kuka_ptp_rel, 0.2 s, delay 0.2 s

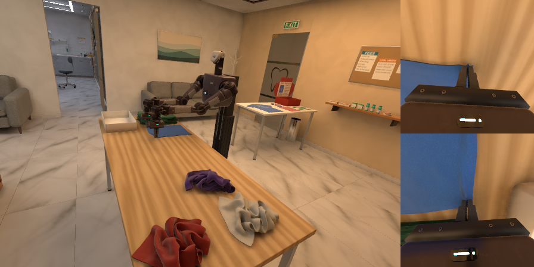R joints 47 -6 -5 47 -15 -93 -66, 659 -122 816, 1 0 -100, 100 -3 1, 3. L joints 51 -12 -9 39 26 -90 77, 665 103 816, 1 0 -100, 100 -4 1, 4. Torso joints 710. Base. Camera 1164 1453 1423, -52 -77 -36, -84 52 11

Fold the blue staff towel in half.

R: PTP_REL {A1 -2.94, A2 -0.15, A3 0.42, A4 6.27, A5 -0.85, A6 -2.31, A7 0.49}
R: GRIP(4.5)
L: PTP_REL {A1 -2.94, A2 0.86, A3 -2.26, A4 6.50, A5 1.93, A6 -2.72, A7 -1.01}
L: GRIP(1.0)
